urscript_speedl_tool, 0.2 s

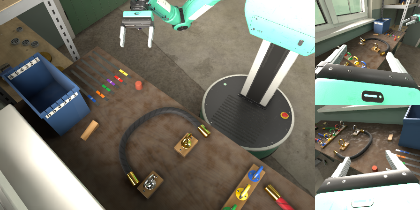R -115 603 663, -10 42 -90, -99 6 14, 97. L 422 530 233, -98 17 6, 9 20 97, 110. Camera 805, -5 84 54, 100 6 0

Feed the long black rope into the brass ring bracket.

speedl(in_tool([0.010, -0.141, 0.115, 0.09, -0.46, -0.49]), a=5) # right
rq_move(45) # right
speedl(in_tool([0.000, 0.000, 0.000, 0.00, 0.00, 0.00]), a=5) # left
rq_move(0) # left
